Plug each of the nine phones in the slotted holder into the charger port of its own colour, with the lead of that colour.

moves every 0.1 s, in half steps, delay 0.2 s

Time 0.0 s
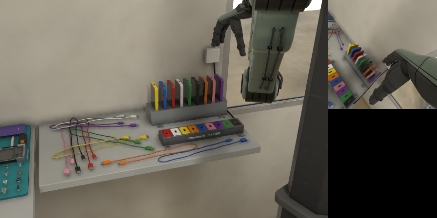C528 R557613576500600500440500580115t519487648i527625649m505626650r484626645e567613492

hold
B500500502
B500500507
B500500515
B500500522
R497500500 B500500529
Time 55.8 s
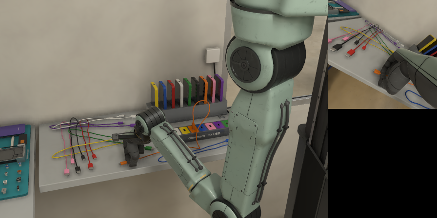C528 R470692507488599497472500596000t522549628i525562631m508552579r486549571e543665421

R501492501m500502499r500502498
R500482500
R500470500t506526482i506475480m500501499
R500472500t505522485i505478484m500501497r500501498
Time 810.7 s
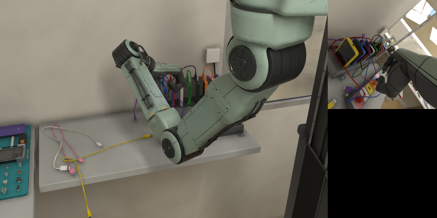C528 R506650550531595500572477565009t522536629i524577631m508553590r486548579e512645466

R530510508512498532500
R535514509512500535500
R533512511510500533500
R526510507509498526500
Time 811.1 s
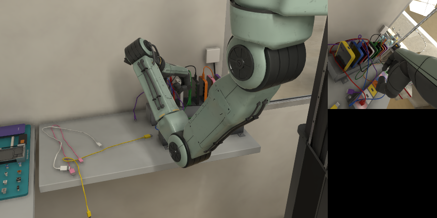C528 R510652552514599506575485564009t522536629i524577631m508553590r486548579e518648465

R517508505507498517500
R507502501503500508500
R500500500
hold
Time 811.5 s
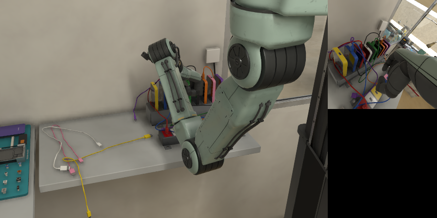C528 R515654554494599513577496564009t522536629i524577631m508553590r486548579e526652462

hold
hold
R500502503
R499506507499502499500
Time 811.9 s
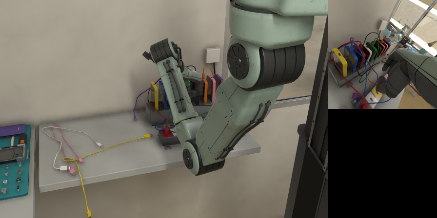C528 R515654554493599513577497564009t522536629i524577631m508553590r486548579e527652462

R501512514499504499500
R502518518497506500500
R504524520496506502500
R504526520497506500500
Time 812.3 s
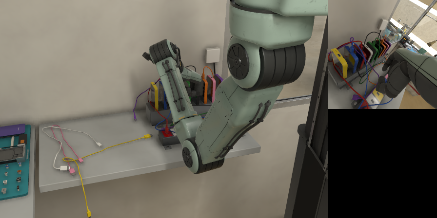C528 R515656557494599512578497563009t522536629i524577631m508553590r486548579e526651463

R502528515499504501500
R501528511499504501500
R500524506
R499518504
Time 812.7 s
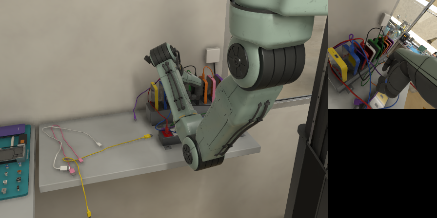C528 R516662560493599510580499559009t522536629i524577631m508553590r486548579e527650465

R500512503
R500506500
R500504500
hold
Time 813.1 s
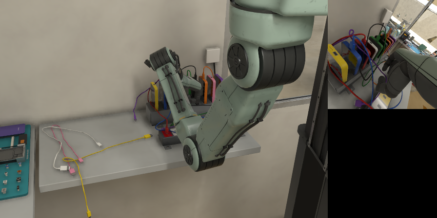C528 R516666561493599510581500559009t522536629i524577631m508553590r486548579e527651465

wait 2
Rt500503500i500497500
Rt500505500i500495500
Ri500495500
Ri501495500
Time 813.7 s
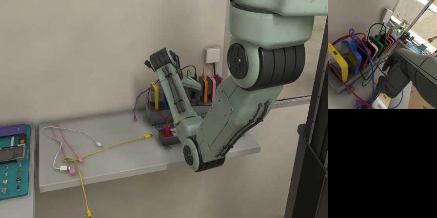C528 R516666561493599510581500559008t522537629i524576631m508553590r486548579e527651465

Ri501495500
Ri501495500
Rt500502500i500495500
Rt500504500i500495500
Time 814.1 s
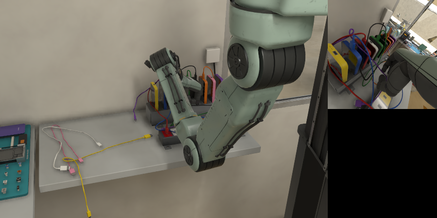C528 R516666561493599510581500559001t522541629i525569631m508553590r486548579e527651465

Rt500504500i500495500
Rt500504500
Rt500504500i501495499
Rt500504500i501496499
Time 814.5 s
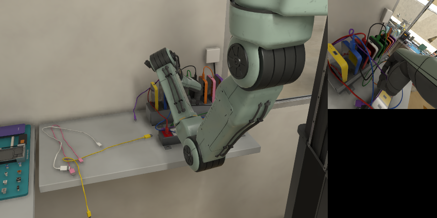C528 R516666561493599510581500559000t522545629i525564631m508553590r486548579e527651465

Rt500504500
Rt500505500
Rt500505499
Rt500506499i500497498
Rt500506499
Rt500506499
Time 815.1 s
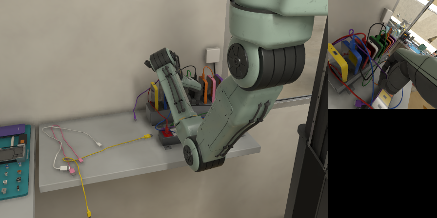C528 R516666561493599510581500559000t522548630i526562632m508553590r486548579e527651465

Rt502508494i502491494m500500498r500500499
Rt504518487i504482487m500499496r500500497
R500498500t506527479i507473478r500500496
R500494500t507530477i507472476m500500496
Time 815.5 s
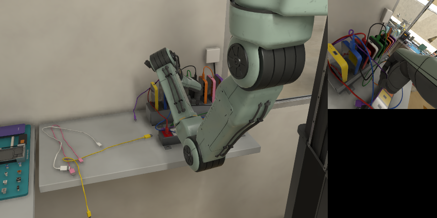C528 R516666561493599510581500559000t522550630i525563631m508553589r486548579e527651465

R500488500i507473477m500500496r500500497
R500480497501498501500t507529477m500500496r500500497
R500472497501494501500m500500496r500501497
R501464499503490503500m500500496r500501497
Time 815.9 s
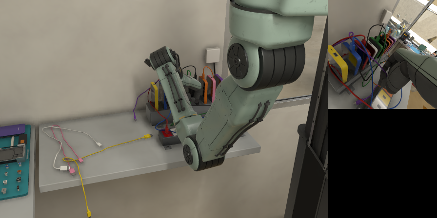C528 R516665561493599510581500559000t522550629i525562630m508552584r486548575e527650465

R500458500506488505500m500500496r500501497
R500456497507486507500m500500496r500501497
R500458497507486507500m500501497r500501497
R500464497507486507500
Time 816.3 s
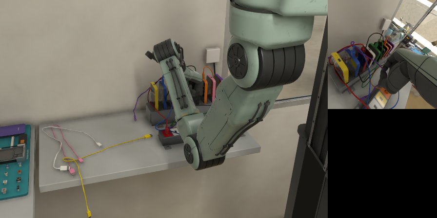C528 R516656561489599513576500565000t522550629i525562630m508552579r486550571e527650466

R499472499506488505500m500502499r500501498
R500480500503492503500m500501499r500501499
R501488499501496501500r500501499
R500496500
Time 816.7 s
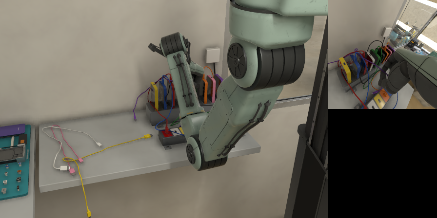C528 R515649561484597516569499572000t521550629i525562630m508554576r486551568e529651466

R500500500
hold
hold
hold
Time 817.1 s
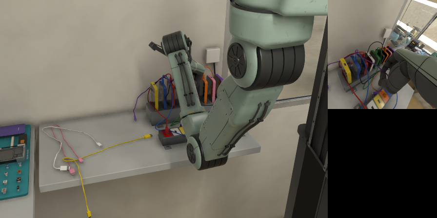C528 R515648561483597517568499573000t521550629i525562630m508554576r486552567e529650466

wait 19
R497488500501500499500
R495474503504498498500
R490458505506496500500
R489442506506494500500
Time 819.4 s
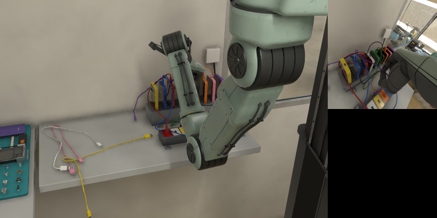C528 R515647561484597517568499573000t521550629i525562630m508554576r486552567e529650466

R486424509508494500500
R484412512511492499500
R480408514511492499500
R474408514513492498500
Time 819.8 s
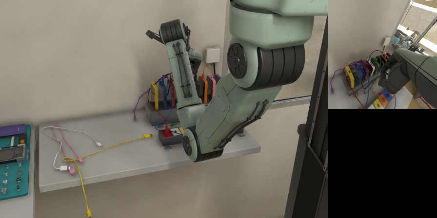C528 R513634563483596522565494575000t521550629i525562630m508554576r486552567e526646472

R465416515514490499500
R458424511511490499500
R445438502510490498500
R432454493508490500500
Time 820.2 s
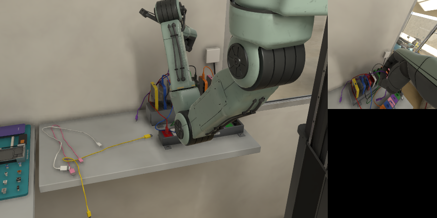C528 R507614567483594530560486579000t521550629i525562630m508554576r486552567e520638480

R420474485504488501500
R415488478501488501500
R424496478500490500500
R438502480499492501500
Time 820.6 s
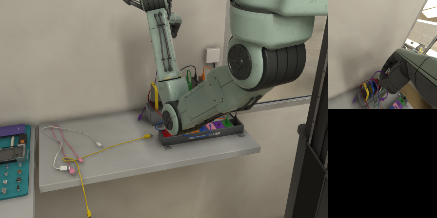C528 R492604566480592533553482583000t521550629i525562630m508554576r486552567e511632482

R457504486
R474502490499496501500
R488500495
hold
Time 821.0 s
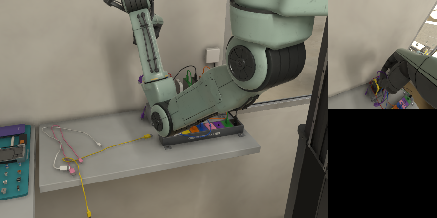C528 R478604561478592532549482585000t521550629i525562630m508554576r486552567e504631479

R500500500
hold
hold
hold
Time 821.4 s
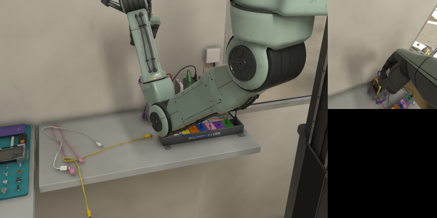C528 R476604561478592531548483586000t521550629i525562630m508554576r486552567e504631479

hold
hold
hold
hold
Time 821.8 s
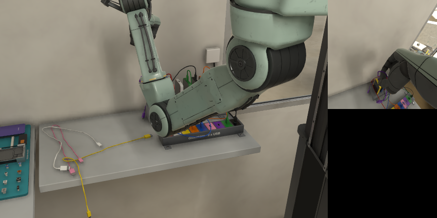C528 R476604561478592531548483586000t521550629i525562630m508554576r486552567e504631479

hold
hold
R499500507
R495502517496502502500
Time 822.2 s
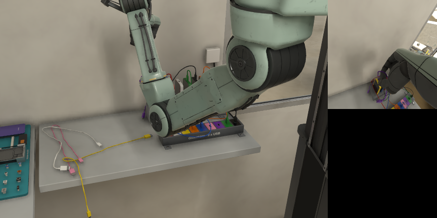C528 R476604561478592531548483586000t521550629i525562630m508554576r486552567e504631479

R493504529492502503500
R490506539489502503500
R479510548488504505500
R468514551489504506500
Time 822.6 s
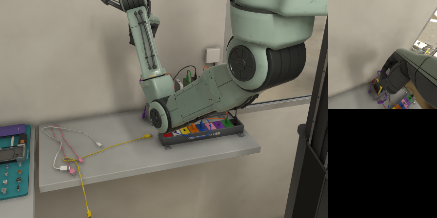C528 R475604564477593528549486586000t521550629i525562630m508554576r486552567e504628481

R456516546491502508500
R446516537492502506500
R435514519496500504500
R425512503500498503500
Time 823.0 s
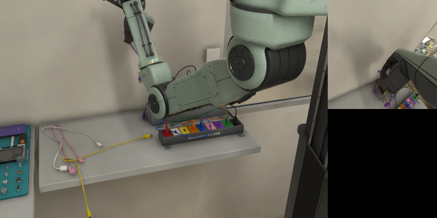C528 R468608575473594520551496586000t521550629i525562630m508554576r486552567e502620487

R426508490501496501500
R430504483501496501500
R444502479501496501500
R456500483501496501500
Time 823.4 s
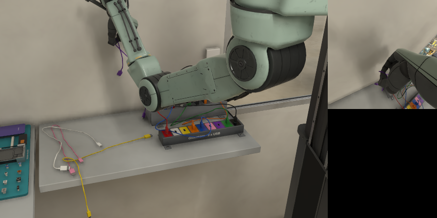C528 R453610577472594517550499587000t521550629i525562630m508554576r486552567e495615487

R469500486
R480498490
hold
R499500499
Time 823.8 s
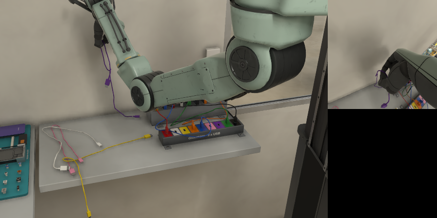C528 R442611573471594517548499588000t521550629i525562630m508554576r486552567e491614484

hold
hold
hold
hold
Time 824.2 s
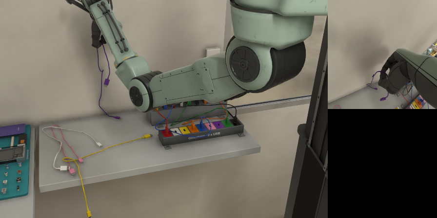C528 R441611573471594517548499588000t521550629i525562630m508554576r486552567e490613484

hold
hold
hold
hold
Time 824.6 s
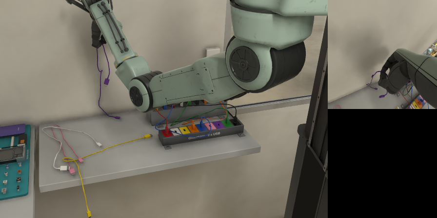C528 R441611573471594517548499588000t521550629i525562630m508554576r486552567e490613484

hold
hold
hold
hold
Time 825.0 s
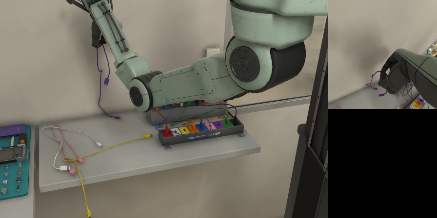C528 R441611573471594517548499588000t521550629i525562630m508554576r486552567e490613484

hold
hold
hold
hold
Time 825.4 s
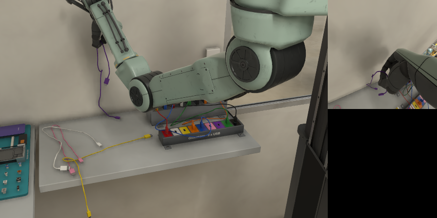C528 R441611573471594517548499588000t521550629i525562630m508554576r486552567e490613484

R500498500
R500490500e501488501
R500476500e501476501
R501462499e501464501
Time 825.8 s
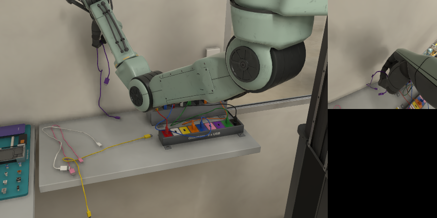C528 R441611573471594517548499588000t521550629i525562630m508554576r486552567e490613484

R501452499e500456503
R500450500e499452504
R500458500e500458503
R500462500e501462501
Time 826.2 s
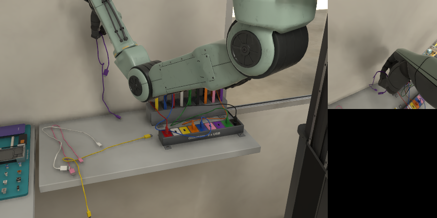C528 R441601573470594517548499588000t521550629i525562630m508554576r486552567e490606484

R500460500e501462501
R501462499e500462500
R501464499e501462499
R500460500e500458500
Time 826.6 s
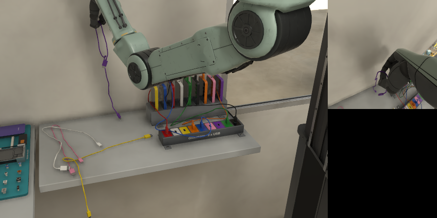C528 R441592573471594517548499588000t521550629i525562630m508554576r486552567e490596484

R499462499e500460500
R499474499e503468497
R500488500
hold
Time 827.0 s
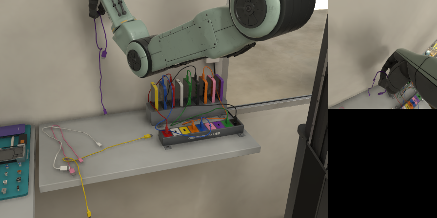C528 R441584573471594517548499588000t521550629i525562630m508554576r486552567e490588484

hold
hold
hold
hold
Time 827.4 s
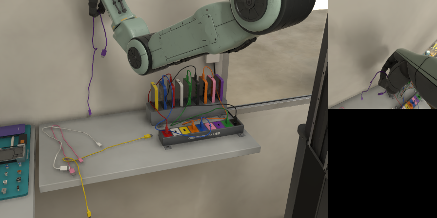C528 R441584573471594517548499588000t521550629i525562630m508554576r486552567e490586484

hold
hold
R500500494
R497498489
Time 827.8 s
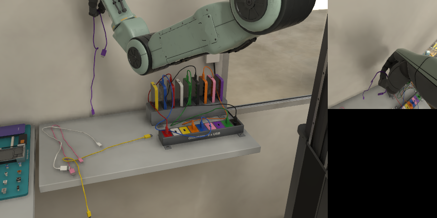C528 R441583573471594517548499588000t521550629i525562630m508554576r486552567e490586484

R495498482
R493498475499502501500
R491500468499504501500
R494500465500504500500
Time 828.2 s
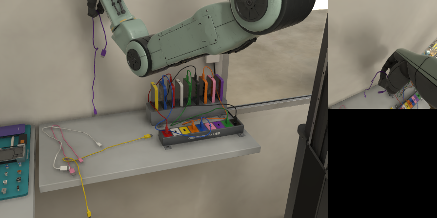C528 R440583570470594517548499588000t521550629i525562630m508554576r486552567e490587483

R501506466499504499500
R508512470
R520518478500502500500
R532526485
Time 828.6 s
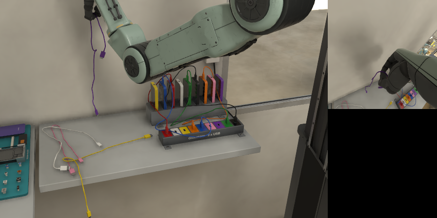C528 R440584562471594517551500586000t521550629i525562630m508554576r486552567e488589479

R541532493499502499500
R548538500
R553542504499500499500
R555542504499500499500
